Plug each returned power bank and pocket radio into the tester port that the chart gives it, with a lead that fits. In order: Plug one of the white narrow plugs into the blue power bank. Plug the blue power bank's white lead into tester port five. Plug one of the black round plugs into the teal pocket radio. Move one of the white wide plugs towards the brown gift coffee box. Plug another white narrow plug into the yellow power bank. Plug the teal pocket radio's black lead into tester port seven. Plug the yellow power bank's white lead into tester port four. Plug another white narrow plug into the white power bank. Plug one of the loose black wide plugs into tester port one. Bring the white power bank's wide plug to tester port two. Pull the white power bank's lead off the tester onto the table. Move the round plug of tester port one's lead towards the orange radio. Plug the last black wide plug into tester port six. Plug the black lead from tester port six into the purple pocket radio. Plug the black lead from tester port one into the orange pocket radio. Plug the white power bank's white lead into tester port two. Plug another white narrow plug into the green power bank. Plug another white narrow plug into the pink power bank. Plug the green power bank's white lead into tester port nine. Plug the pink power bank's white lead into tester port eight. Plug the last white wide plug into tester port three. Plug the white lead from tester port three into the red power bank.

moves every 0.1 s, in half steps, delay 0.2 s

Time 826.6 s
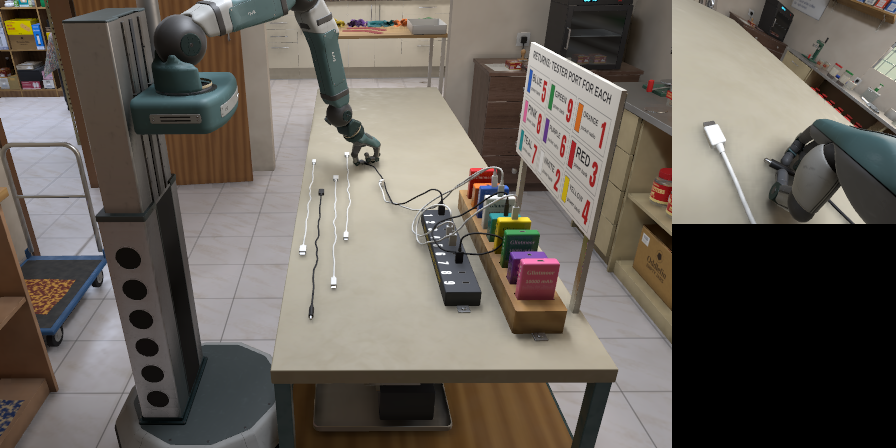C526 R521659671492597523593499536000t517535605i519557607m506543572e477527626

R506506499535534508500
R508506500536534505500
R506506499530526505500
hold
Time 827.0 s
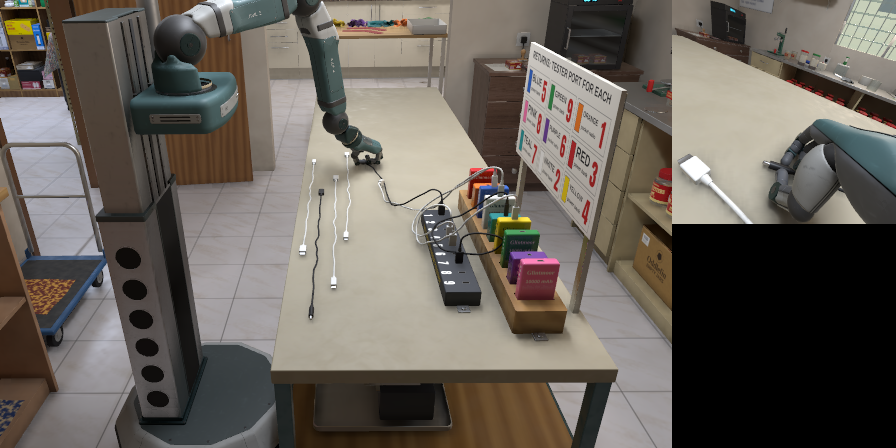C526 R522659671496588548599499510000t518535605i519557607m506543572e478530626

hold
hold
hold
R499484496t500501500i500498499m500500499
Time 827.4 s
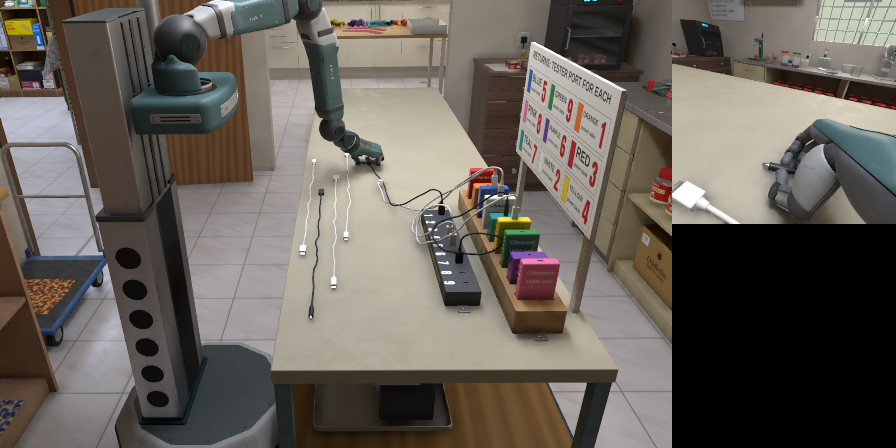C526 R523659672499583556600500502000t518535605i519556607m506543572e479532626

R494464491498500500500m500500497
R482456476498498499500t500501500
R467464457496500499500i500498499
R457480443
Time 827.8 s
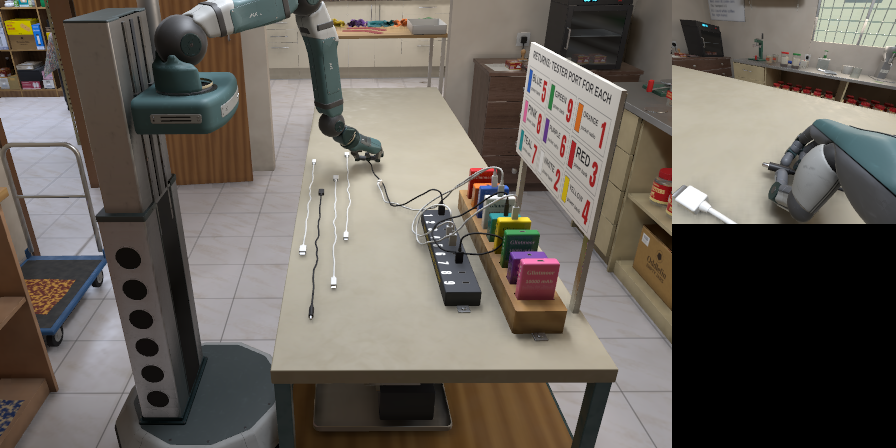C526 R521653669499583555600500503000t518534606i519556607m507543569e478525624

R453492435498502500500t500502500
R450496432498504500500
R450496430496504501500
R451496434496504501500
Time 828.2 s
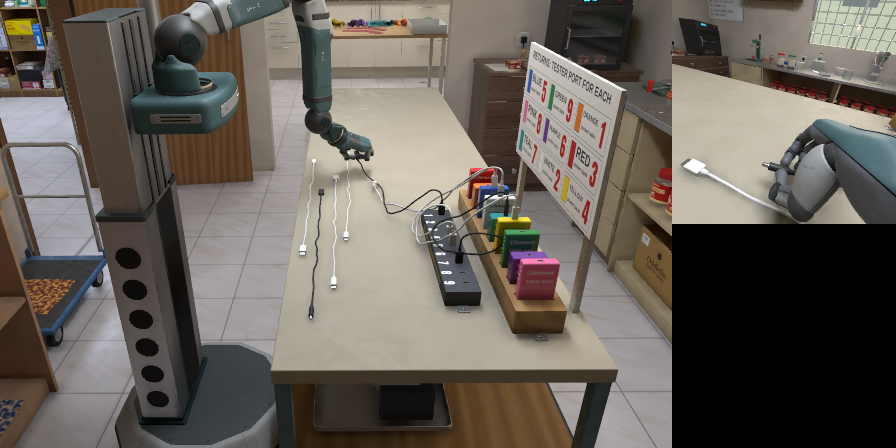C526 R511650655500585553600500500000t517534607i519555607m507543569e478519621

R455500437498504500500m500500499
R463506443498506500500t501502499
R471512451496504501500
R479516456496504501500
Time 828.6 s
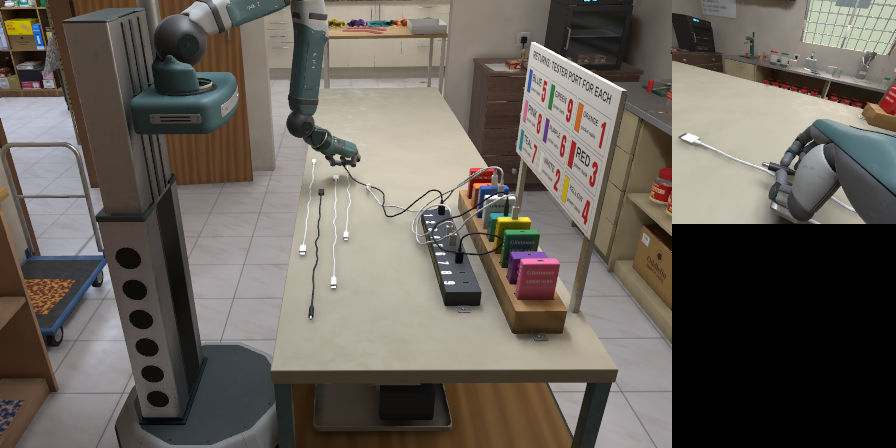C526 R502650641502586551600500497000t517535607i519556607m507543568e481519617

R484518463498504500500
R490512478
hold
R500500498500500500500
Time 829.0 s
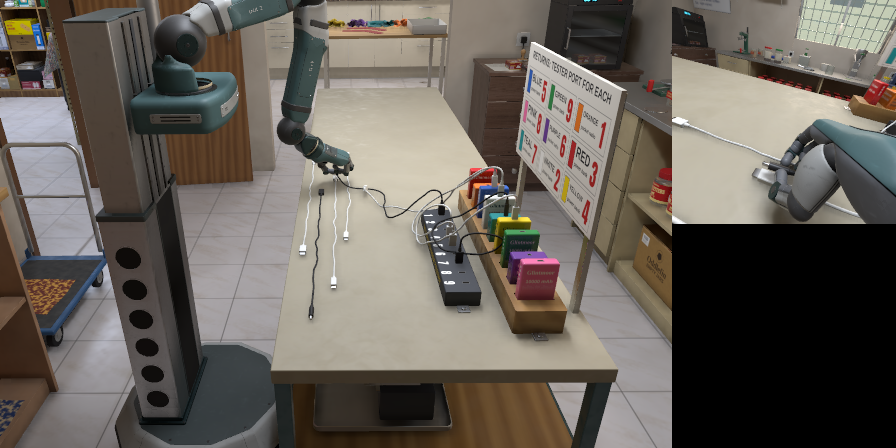C526 R498653634503587550600500494000t518535607i519555607m507543568e483523615

hold
hold
R500508510500498500500
R501516520500496500500t500502499
R499516519500496500500i500499500m500500501
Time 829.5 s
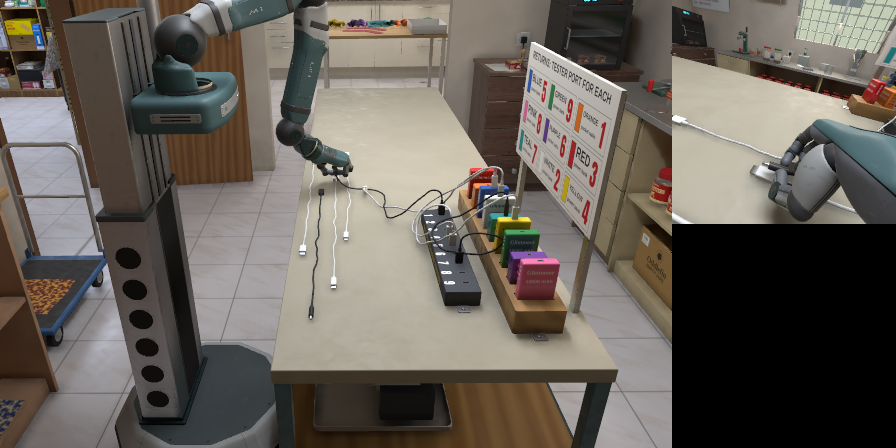C526 R498653634503587550600500494000t518535607i519555607m507543568e483523616

R499514513500496500500t500501499
R499510504
R500506500t500501500m500500501
R500508500
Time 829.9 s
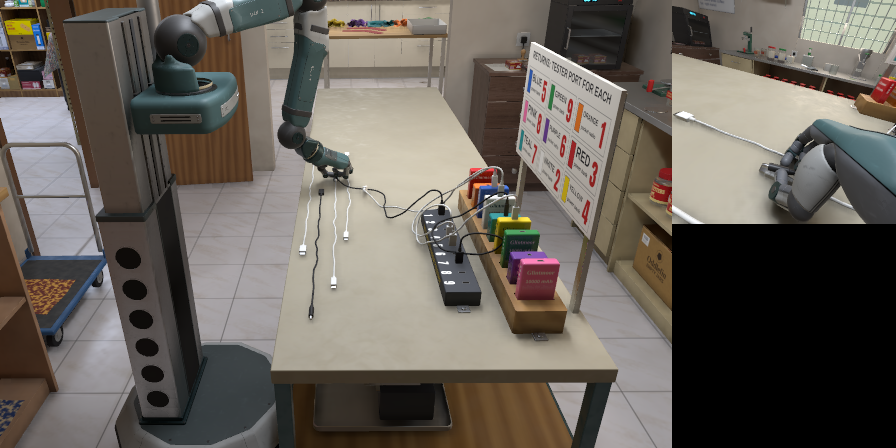C526 R498657637502587550600500497000t518535606i519556607m507543569e483526618

R500508500m500500501
R500508500t499500501m500500501
hold
Rm500500501
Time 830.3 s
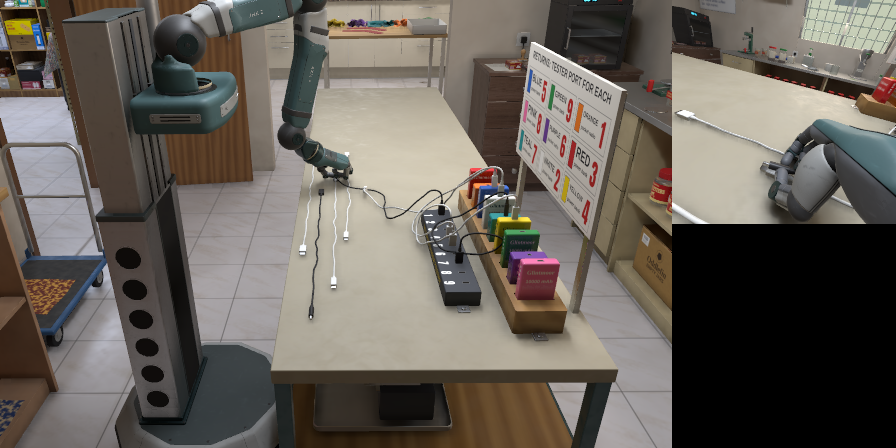C526 R498657637502587550600500497000t518535605i519556607m507543570e483526618

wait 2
R500502500
R500496498502504501500
R499496488508510500500
R499498478510514500500
R500502482508510498500
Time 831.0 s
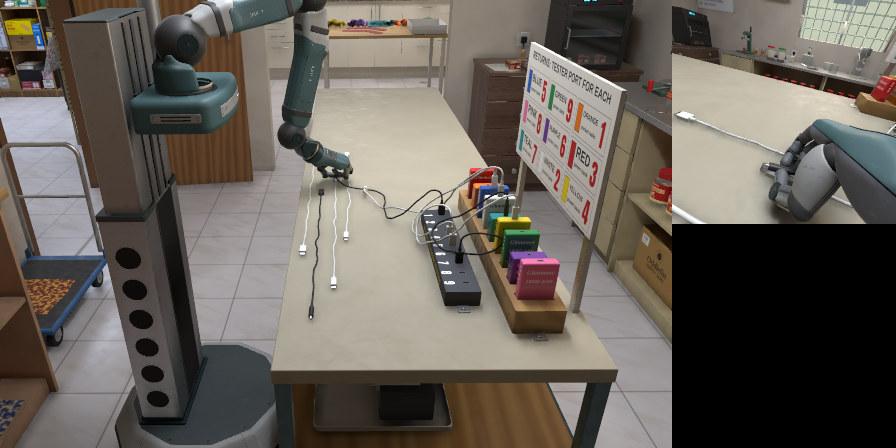C526 R498656637503585552600500494000t517534607i519556607m507543570e483526617

R500506492
R501508498
R500506500
R500506500
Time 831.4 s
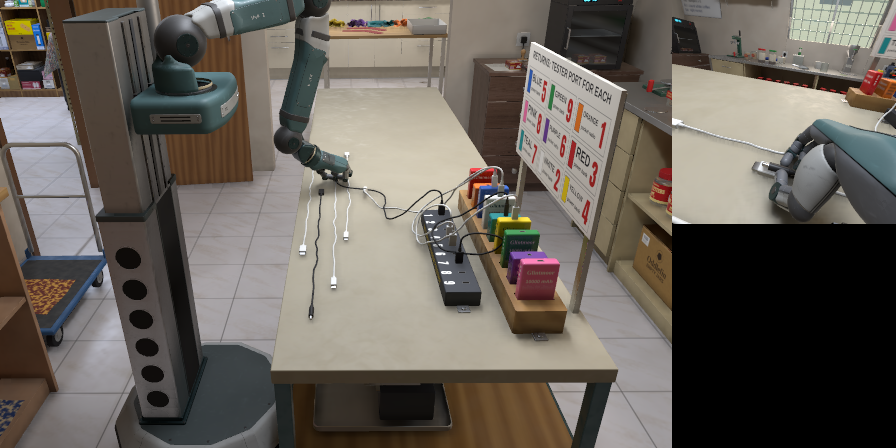C526 R498657634506583555599500490000t517534607i519555607m507543570e485529616

R500506500
hold
hold
hold
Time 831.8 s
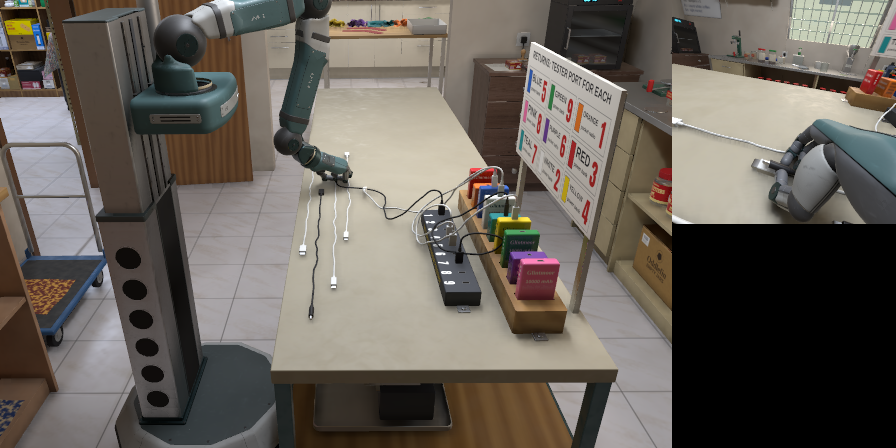C526 R498657634506583555599500490000t517534606i519556607m507543571e485530616

R500504500510508500500
R500506498522514497500
R500506498526516496500
R501504498524516496500
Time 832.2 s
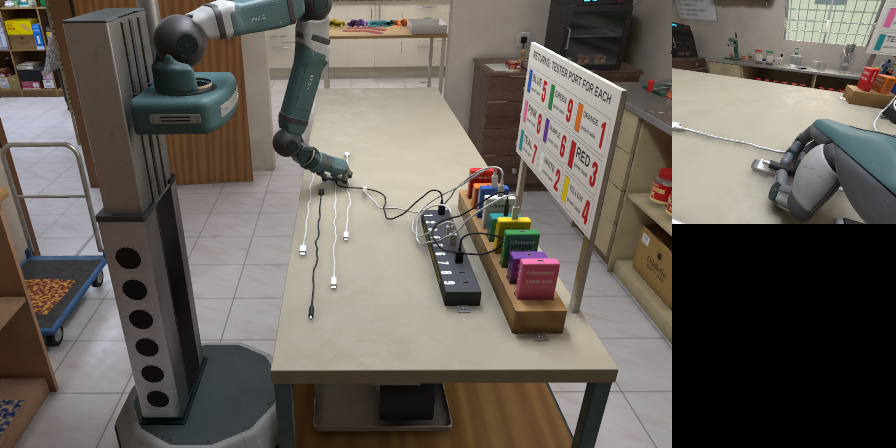C526 R498657634510579561599500484000t517534606i519556607m507543571e485533616

R502504500516510498500
R500504500
hold
hold
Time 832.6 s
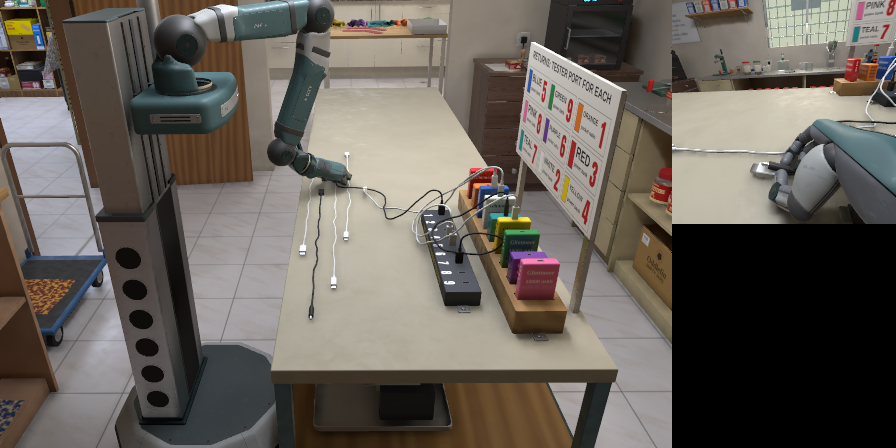C526 R498657634516571568597500477000t517534606i519556607m507543571e486539617

hold
Rt501503499i501497499
Rt501506498i501495497m500501498
Rt501507497i501493496m500500497
R500500500m500500497
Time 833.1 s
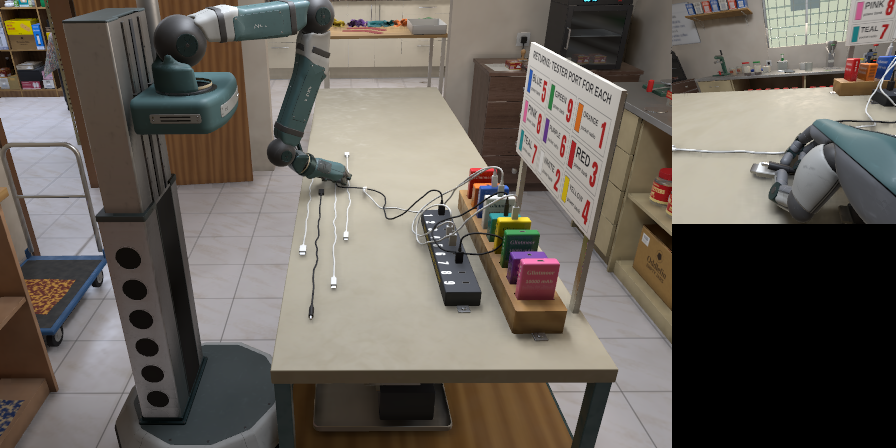C526 R498657634516571568597500477000t518535606i519555607m507543570e486539617

R502494500498500500500i501494497m500500497
R504484499496498501500t501506498i501495498m500500497
R512468499490496500500t500503499i500497499m500500497
R522456497484494502500i500498499m500501498
